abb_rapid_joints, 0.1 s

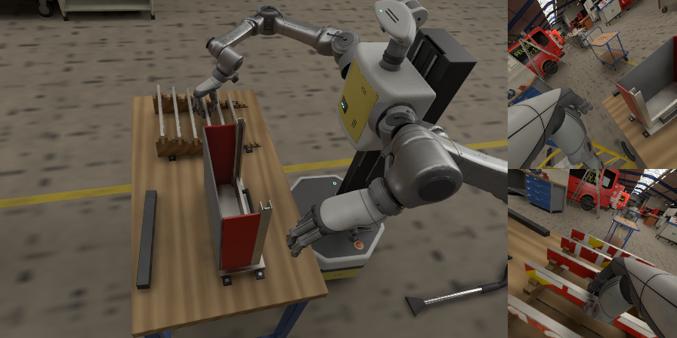R joints 62 65 -58 103 -114 55 -125, 636 -171 81, -2 26 -97, 99 11 0, 7, tips 17 38 134, 25 62 136, 6 62 135, -11 61 132. L joints 66 124 -44 109 114 -70 13, 455 579 403, 0 0 -100, -100 0 0, 104, tips 9 10 133, 25 -112 135, 6 -113 135, -11 -113 131. Torso joints 568. Base. Camera 691 868 970, -17 -63 -76, -98 16 9
T_ROB_R: MoveAbsJ [62.1,64.9,-58.3,103.4,-114.1,55.2,-125.1], vmax, fine, tool0;
T_ROB_R: g_MoveTo 7.2;
T_ROB_R: Set_thumb [16.6,38.4,133.8];
T_ROB_R: Set_index [24.6,61.7,135.9];
T_ROB_R: Set_middle [6.4,62.0,135.3];
T_ROB_R: Set_ring [-11.4,61.1,131.8];
T_ROB_L: MoveAbsJ [65.5,123.7,-43.7,109.0,113.9,-69.7,13.3], vmax, fine, tool0;
T_ROB_L: g_MoveTo 103.7;
T_ROB_L: Set_thumb [8.8,10.0,133.1];
T_ROB_L: Set_index [24.9,-112.5,134.8];
T_ROB_L: Set_middle [6.5,-112.6,135.3];
T_ROB_L: Set_ring [-11.3,-113.2,131.3];
Set_torso [568.5];
Set_base [0.0,0.0,0.0];

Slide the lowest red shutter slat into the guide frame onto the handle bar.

T_ROB_R: MoveAbsJ [65.4,65.7,-57.0,104.0,-110.9,58.5,-125.2], vmax, fine, tool0;
T_ROB_R: g_MoveTo 0.0;
T_ROB_R: Set_thumb [18.3,55.1,128.0];
T_ROB_R: Set_index [22.8,50.1,131.7];
T_ROB_R: Set_middle [6.2,57.3,133.3];
T_ROB_R: Set_ring [-11.3,57.8,130.6];
T_ROB_L: MoveAbsJ [65.5,123.8,-43.8,109.0,113.9,-69.6,13.3], vmax, fine, tool0;
